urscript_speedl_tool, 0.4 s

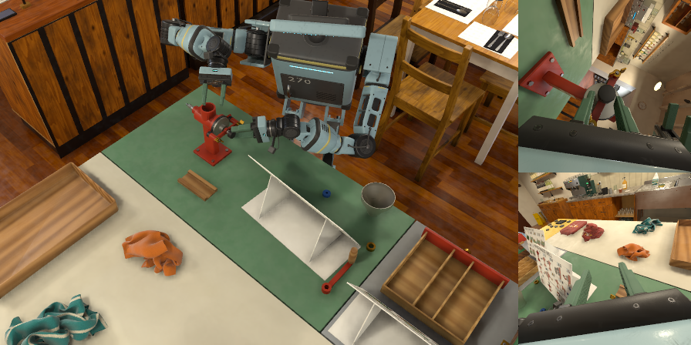R -161 1136 1282, -8 40 -91, -100 0 9, 50. L -88 1309 1304, -98 18 2, -18 -96 -21, 35. Base. Camera 1501, 0 76 65, 100 0 0

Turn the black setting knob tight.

speedl(in_tool([0.000, 0.000, 0.000, 0.00, 0.00, 0.00]), a=5) # right
rq_move(140) # right
speedl(in_tool([0.059, 0.007, 0.054, 0.00, 0.00, 0.00]), a=5) # left
rq_move(173) # left
set_base([0.000, 0.000, 0.000])
